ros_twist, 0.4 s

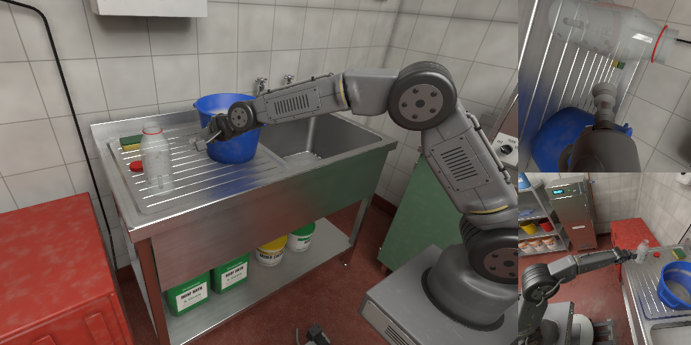R 676 370 186, 70 43 -56, 29 54 79, 40. Base. Camera 11 622 534, 68 -50 -53, -55 -83 6

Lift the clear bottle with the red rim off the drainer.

twist: {linear: {x: 0.007, y: 0.069, z: -0.104}, angular: {x: 0.39, y: -0.28, z: -0.27}}
gripper: {position: 0.040}
cmd_vel: {linear: {x: 0.000, y: 0.000}, angular: {z: 0.000}}
